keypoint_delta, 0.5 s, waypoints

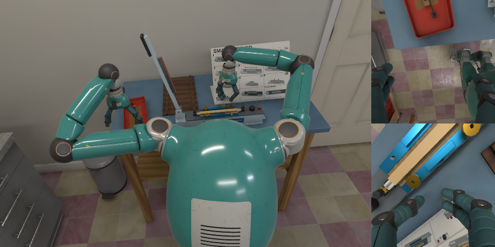R 155 725 1006, -2 100 -1, -80 0 60, 27, tips 0 -23 146, 12 21 147, -12 22 146. L -308 652 771, 0 100 0, 99 0 -11, 126, tips 0 75 145, 12 -74 147, -12 -74 147. Base. Camera 826, -5 66 75, 100 8 0

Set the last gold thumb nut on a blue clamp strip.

R491548544514501530487500471t500500500i500500500m500500500 L500500500 B500500500
